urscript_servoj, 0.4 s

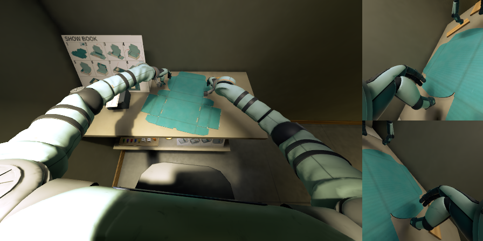R joints 50 28 -47 73 32 -56 61, 637 -107 53, 22 4 -98, 96 18 22, 40, tips 12 14 104, 18 66 105, 4 66 106. L joints 62 34 -62 51 82 -28 2, 682 157 53, 19 -11 -98, -85 48 -22, 40, tips 13 -13 104, 18 -65 105, 3 -66 106. Torso joints 273. Base. Head 6 56. Camera 113 7 602, 47 5 -88, 10 -100 -1
servoj([0.8747, 0.4810, -0.8234, 1.2792, 0.5638, -0.9824, 1.0605]) # right
rq_move(130) # right
set_thumb([0.012, 0.014, 0.104]) # right
set_index([0.018, 0.066, 0.105]) # right
set_middle([0.004, 0.066, 0.106]) # right
servoj([1.0873, 0.5958, -1.0867, 0.8951, 1.4340, -0.4952, 0.0401]) # left
rq_move(129) # left
set_thumb([0.013, -0.013, 0.104]) # left
set_index([0.018, -0.065, 0.105]) # left
set_middle([0.003, -0.066, 0.106]) # left
set_torso([0.273])
set_base([0.000, 0.000, 0.0000])
set_head([0.0967, 0.9818])

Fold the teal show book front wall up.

servoj([0.8709, 0.4740, -0.8269, 1.2621, 0.5450, -0.9582, 1.0573]) # right
rq_move(129) # right
set_thumb([0.012, 0.013, 0.104]) # right
set_middle([0.004, 0.066, 0.105]) # right
servoj([1.0817, 0.5845, -1.0860, 0.8754, 1.4325, -0.4793, 0.0221]) # left
rq_move(128) # left
set_thumb([0.013, -0.012, 0.104]) # left
set_index([0.018, -0.066, 0.105]) # left
set_middle([0.003, -0.066, 0.105]) # left
set_base([0.000, 0.000, 0.0003])
